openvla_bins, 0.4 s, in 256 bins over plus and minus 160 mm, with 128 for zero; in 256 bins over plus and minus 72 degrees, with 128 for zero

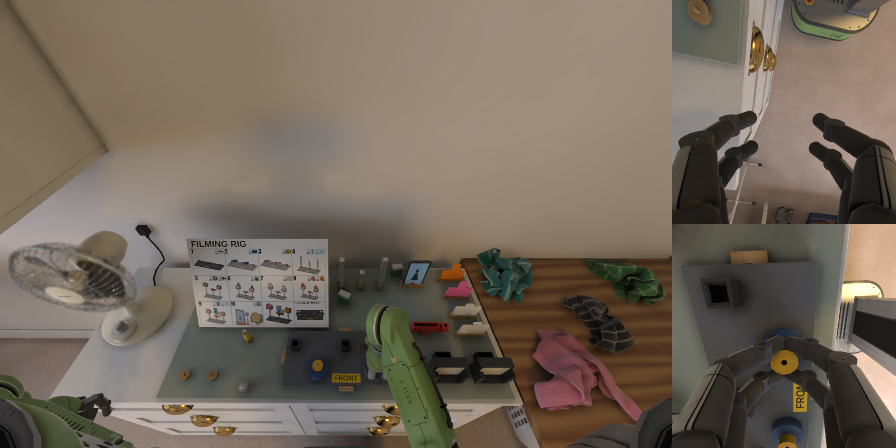R 109 393 711, 0 71 70, -1 70 -71, 0, tips 19 -6 145, 18 7 144, -18 7 144, -18 -6 144. L -549 466 567, 0 72 70, 16 69 -71, 59, tips 18 38 146, 18 -37 147, -18 -37 147, -18 37 147. Base. Camera 834, 0 -72 -70

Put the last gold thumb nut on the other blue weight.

128 129 129 128 128 128 0 128 128 128 128 128 128 128 128 128 128 128 128 128 128 128 128 128 128 118 128 128 128 128 128 128 128 128 128 128 128 128 128 128 128
